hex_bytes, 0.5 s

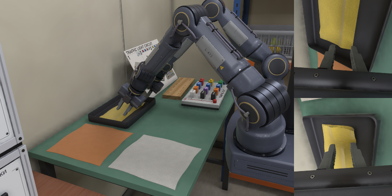R -44 487 1271, -52 82 26, 73 58 -36, 30. L -133 487 1098, -51 82 26, 73 57 -36, 30. Base. Camera 550, -2 37 93, 100 4 0

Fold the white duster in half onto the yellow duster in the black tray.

80B752669800800800BB17FC759667800800800B9D800800800
